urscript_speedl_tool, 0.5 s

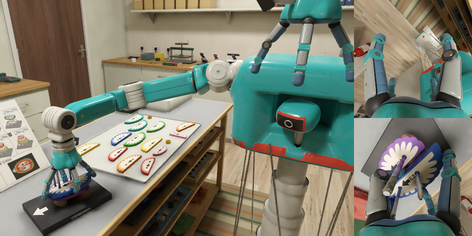R -322 462 655, 0 100 1, 74 0 -68, 50, tips 0 -32 122, 78 0 122, 0 32 123, -75 0 122. L 208 73 428, 0 100 0, -90 0 44, 126, tips 0 73 123, 73 0 123, 0 -73 123, -73 0 123. Base. Camera 550, 0 35 94, 100 -1 0

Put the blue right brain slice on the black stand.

speedl(in_tool([0.001, 0.000, 0.000, 0.00, 0.00, 0.00]), a=5) # right
rq_move(130) # right
set_thumb([0.000, -0.011, 0.002]) # right
set_index([0.034, 0.000, -0.022]) # right
set_middle([0.000, 0.012, 0.001]) # right
set_ring([-0.027, 0.000, -0.015]) # right
speedl(in_tool([0.000, 0.000, 0.000, 0.00, 0.00, 0.00]), a=5) # left
rq_move(0) # left
set_thumb([0.000, 0.000, 0.000]) # left
set_index([0.000, 0.000, 0.000]) # left
set_middle([0.000, 0.000, 0.000]) # left
set_ring([0.000, 0.000, 0.000]) # left
set_base([0.000, 0.000, 0.000])
